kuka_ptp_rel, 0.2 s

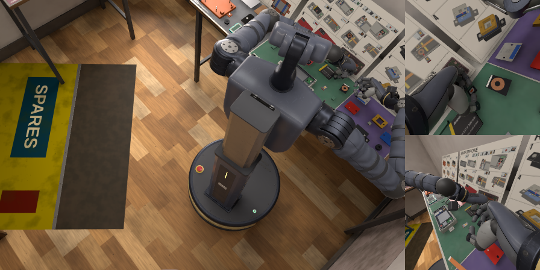R joints 8 62 -10 113 108 -57 11, 431 -211 923, -30 72 -63, 92 38 0, 2, tips 17 34 106, 18 60 108, 6 43 74, -10 40 66, -21 39 59. L joints 75 5 -99 78 46 -47 55, 559 -148 799, 2 -8 -100, -79 61 -7, 12, tips 17 -27 106, 17 -67 107, 6 -43 74, -10 -40 66, -22 -40 59. Torso joints 642. Base. Camera -596 -141 2164, 33 22 -92, 62 -79 4

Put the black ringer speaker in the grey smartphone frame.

R: GRIP(2.5)
L: PTP_REL {A1 0.00, A2 -0.03, A3 -0.01, A4 -0.06, A5 0.03, A6 0.02, A7 -0.03}
L: GRIP(5.6)
L: SET_thumb({thumb_x 0.1, thumb_y -4.8, thumb_z -0.1})
L: SET_index({index_x 0.6, index_y 3.9, index_z 0.2})
